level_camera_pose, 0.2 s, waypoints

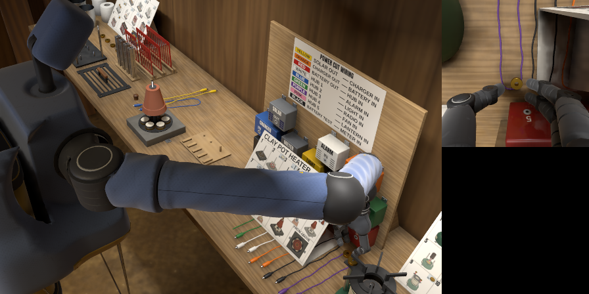R 462 1380 1169, 0 100 0, -49 0 87, 40, tips 0 -32 177, 15 30 178, -15 30 178. Base. Camera 1439, 1 63 78, 100 -1 0
R616845542500600500451500587040t500500500i500500500m500500500 B500500500

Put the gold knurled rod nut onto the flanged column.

R616848543500600500451500587040m500499500
